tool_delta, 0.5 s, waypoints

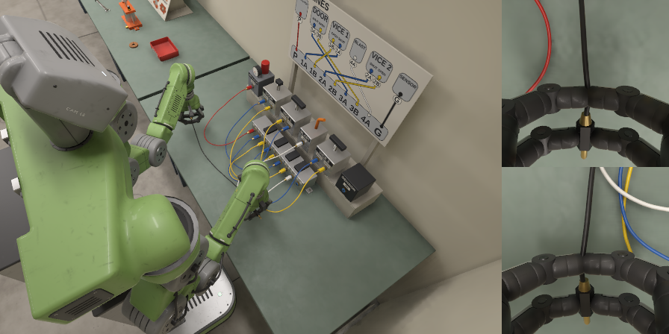R 30 982 441, 1 100 2, 81 -2 59, 0, tips 18 -6 130, 18 4 130, -18 11 129, -18 -12 129. L -240 980 865, -1 100 1, -96 -1 -28, 0, tips 19 6 129, 18 -3 129, -18 -12 129, -18 12 129. Base. Camera 1049, 2 84 54, 100 -2 0

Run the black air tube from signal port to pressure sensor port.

R465539449495506464500t500516488i500475480m500475482r500526482 L599431468493496531500t500483487i500526478m500527480r500473480 B500500500
